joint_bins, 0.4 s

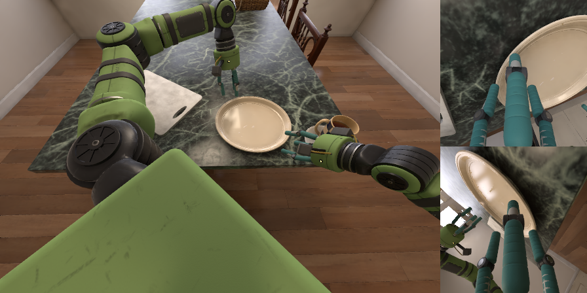R joints 81 40 -88 121 -104 41 -82, 428 58 73, 18 74 -65, -15 -63 -76, 52. L joints 95 66 -91 85 107 -90 68, 484 354 73, -3 -27 -96, 76 -64 15, 52. Torso joints 524. Camera 99 48 457, 37 36 -86, 69 -72 0

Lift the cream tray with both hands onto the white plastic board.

127 125 128 127 125 129 130 130 127 129 129 125 130 127 124 129 128
